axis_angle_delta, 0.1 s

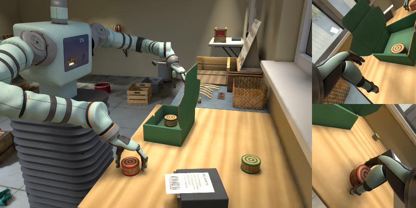R 436 -304 821, 0 0 -100, 99 16 0, 68, tips 13 -1 105, 18 79 106, 3 79 105. L 506 203 935, 14 -10 -98, -80 58 -18, 76, tips 13 5 104, 18 -84 105, 3 -83 105. Base. Camera 702 -930 1279, -25 90 -35, 96 26 -2

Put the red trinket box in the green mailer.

right gripper: 6.2; thumb: 0.0 0.3 0.0; index: 0.0 -0.4 0.0; middle: 0.0 -0.5 0.0
left position: 0.0 0.0 0.0; gripper: 7.6; thumb: 0.0 0.0 0.0; index: 0.0 0.0 0.0; middle: 0.0 0.0 0.0
base: 0.0 0.0 0.0
